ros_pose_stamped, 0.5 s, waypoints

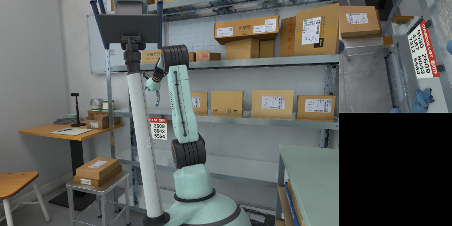R 534 -138 1074, 69 1 -72, -2 -100 -3, 140, tips 0 -78 147, 68 39 147, -67 39 147. Base. Camera -628 522 1169, 80 -57 -15, -58 -81 -2
pose: {position: {x: 0.5344, y: -0.1385, z: 1.0742}, orientation: {x: -0.928, y: 0.016, z: -0.372, w: 0.012}}
gripper: {position: 0.1403}
thumb: {thumb_x: 0.0000, thumb_y: -0.0783, thumb_z: 0.1467}
index: {index_x: 0.0675, index_y: 0.0393, index_z: 0.1465}
middle: {middle_x: -0.0673, middle_y: 0.0395, middle_z: 0.1467}
base: {forward: 0.0000, left: 0.0000, turn_left: 0.000}

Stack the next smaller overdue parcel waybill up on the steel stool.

pose: {position: {x: 0.5346, y: -0.1385, z: 1.0739}, orientation: {x: -0.928, y: 0.017, z: -0.372, w: 0.013}}
gripper: {position: 0.1405}
thumb: {thumb_x: 0.0000, thumb_y: -0.0782, thumb_z: 0.1467}
index: {index_x: 0.0680, index_y: 0.0399, index_z: 0.1471}
middle: {middle_x: -0.0670, middle_y: 0.0397, middle_z: 0.1473}
base: {forward: 0.0244, left: 0.0089, turn_left: -0.061}
